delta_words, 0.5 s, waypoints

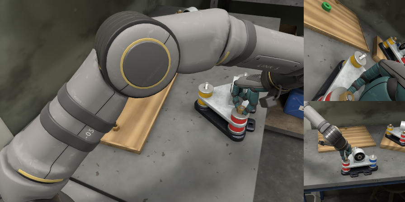R 199 419 425, 0 100 0, -47 0 88, 7, tips 13 25 105, 14 52 105, 5 38 59. Base. Camera 516, -4 67 74, 100 6 0

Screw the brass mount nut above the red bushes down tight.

R near 1 open 5t490498500i509503500m500500500 B500500500
